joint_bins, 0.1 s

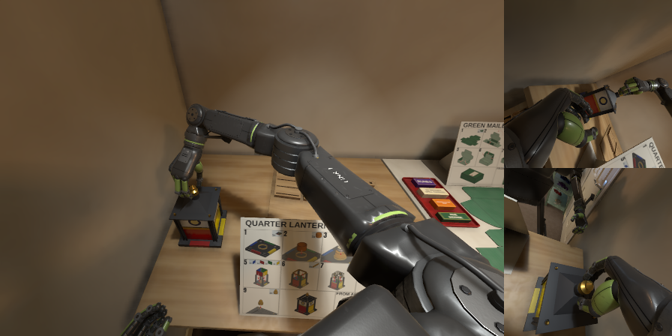R joints 84 13 -83 45 120 -92 -94, 541 -56 229, 0 2 -100, -59 81 1, 33, tips 15 23 124, 23 71 125, 7 70 126, -10 41 66, -22 39 59. L joints -49 11 -4 125 118 -21 -12, 273 100 151, 42 -90 8, -88 -39 26, 26, tips 15 -27 124, 21 -67 125, 4 -67 126, -12 -68 122, -27 -70 109. Torso joints 462. Base. Camera 97 -38 678, 67 -34 -67, -45 -89 0

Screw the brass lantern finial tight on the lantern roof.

129 121 128 116 126 119 114 86 128 128 128 128 128 128 128 128 128 128 128 128 128 128 128 128 128 128 128 128 128 128 68 128 128 128 128 128 128 128 128 128 128 128 128 128 128 128 128 128 128 128
